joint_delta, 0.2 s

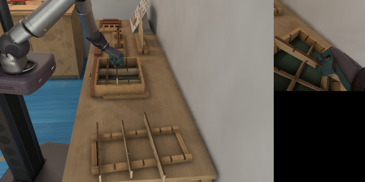R joints -20 52 42 110 -110 53 124, 418 356 95, 6 0 -100, 98 19 6, 1, tips 15 37 124, 24 52 126, 5 53 124, -9 40 60, -20 38 56. Torso joints 712. Base. Camera 669 -797 724, -9 82 -57, 99 13 2

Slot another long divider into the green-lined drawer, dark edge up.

R501515493499481494515499t502518493i497490496m500492496r500500499l501500500 B500500500
